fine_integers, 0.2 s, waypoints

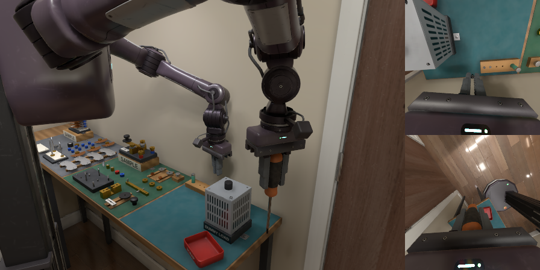R 431 -250 334, 0 0 -100, -100 -1 0, 29. L 478 174 139, 6 3 -100, -33 94 1, 8. Base. Camera 116 -721 647, 30 88 -36, 94 -33 -1
43109,-24976,33393,-22339,22051,55,2884,47786,17356,13930,-5139,30345,266,772,0,0,0

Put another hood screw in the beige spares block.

43115,-24989,33409,-22346,22057,48,27,46973,21320,11159,-5639,30090,291,0,-1,2,-1
